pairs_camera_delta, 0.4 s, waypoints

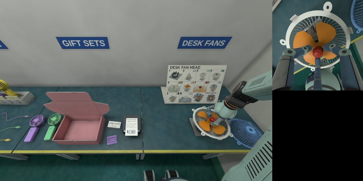R 466 174 604, 0 67 74, 41 67 -62, 39, tips 0 -27 146, 24 14 146, -24 14 146. Base. Camera 708, 0 -67 -74

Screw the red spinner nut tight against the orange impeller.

position x=+0 y=+0 z=-2 rotation rx=-0.5 ry=-33.4 rz=-37.0 grip=+1 thumb thumb_x=+0 thumb_y=-1 thumb_z=+0 index index_x=+0 index_y=+0 index_z=+0 middle middle_x=+0 middle_y=+0 middle_z=+0
